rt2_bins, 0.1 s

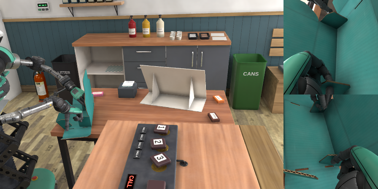R 493 -151 55, 0 0 -100, 65 76 0, 66, tips 15 -12 123, 16 95 127, 6 44 75, -10 40 67, -21 39 60. L 539 93 35, 48 -1 -88, -36 91 -20, 0, tips 14 -35 106, 20 -48 107, 6 -45 62, -10 -43 56, -22 -42 51. Base. Camera 718 -1450 814, 11 90 -43, 99 -15 -5

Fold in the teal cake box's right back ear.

0 128 128 128 128 128 128 71 128 128 128 128 132 127 128 128 128 128 128 128 128 128 128 128 128 126 128 128 128 255 128 128 128 128 128 128 128 128 128 128 128 128 128 128 128 128 128 128
